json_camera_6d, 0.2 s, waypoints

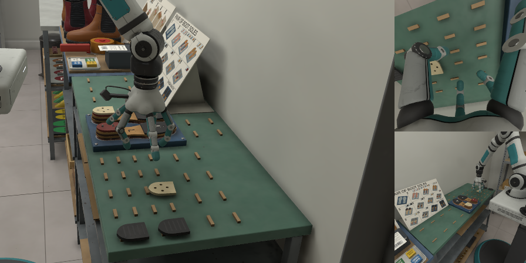R -139 22 1218, -9 90 43, 78 -21 59, 79, tips 0 -47 146, 113 -36 129, 28 38 147, -28 38 147, -113 -37 129. Base. Camera 641, 8 -90 -42
{"arm": {"position": [-0.139, 0.022, 1.218], "rotation": [-0.614, -0.390, 0.686, 0.784, -0.206, 0.585], "gripper": 0.079, "thumb": [0.000, -0.047, 0.146], "index": [0.113, -0.036, 0.129], "middle": [0.028, 0.038, 0.147], "ring": [-0.028, 0.038, 0.147], "little": [-0.113, -0.037, 0.129]}, "base": [0.000, 0.000, 0.000]}

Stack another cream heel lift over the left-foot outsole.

{"arm": {"position": [-0.108, 0.052, 1.175], "rotation": [-0.771, -0.321, 0.550, 0.632, -0.283, 0.721], "gripper": 0.079, "thumb": [0.000, -0.047, 0.146], "index": [0.112, -0.036, 0.129], "middle": [0.028, 0.038, 0.146], "ring": [-0.028, 0.039, 0.146], "little": [-0.113, -0.037, 0.129]}, "base": [0.000, 0.000, 0.000]}
